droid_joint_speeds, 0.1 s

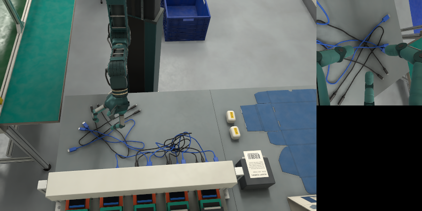R joints -24 -7 121 3 -73 125, 424 82 126, 39 -35 -85, -41 -89 18, 64, tips 0 -40 146, 35 20 147, -35 20 147. Torso joints 752. Base. Camera 838 427 1086, -50 -15 -85, -35 94 4

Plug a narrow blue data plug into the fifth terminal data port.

[0.16, 0.02, -0.36, -0.34, 0.21, 0.53, 0.57, 0.000, 0.000, 0.000, 0.000, 0.000, 0.000, 0.000, 0.000, 0.000, 0.000, 0.000, 0.000, 0.00]
